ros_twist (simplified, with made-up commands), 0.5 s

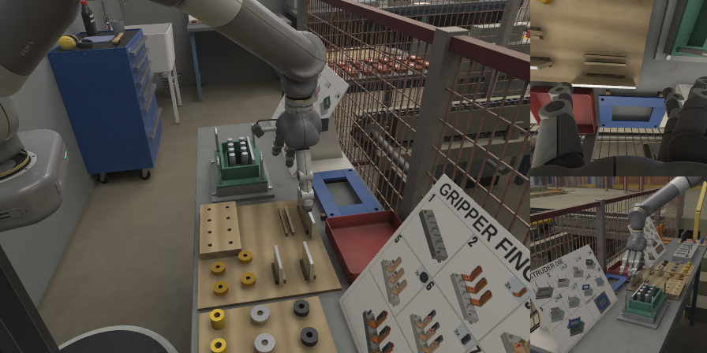R 655 -90 970, 0 2 -100, 21 98 2, 152, tips 0 -93 176, 30 123 159, 0 90 178, -30 125 157. Base. Camera 340 -745 1427, 29 80 -53, 93 -36 -4

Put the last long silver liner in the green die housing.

twist: {linear: {x: 0.009, y: -0.058, z: -0.038}, angular: {x: 0.00, y: 0.00, z: 0.00}}
gripper: {position: 0.152}
thumb: {thumb_x: 0.000, thumb_y: 0.000, thumb_z: 0.000}
index: {index_x: 0.000, index_y: 0.000, index_z: 0.000}
middle: {middle_x: 0.000, middle_y: 0.000, middle_z: 0.000}
ring: {ring_x: 0.000, ring_y: 0.000, ring_z: 0.000}
cmd_vel: {linear: {x: 0.000, y: 0.000}, angular: {z: 0.000}}
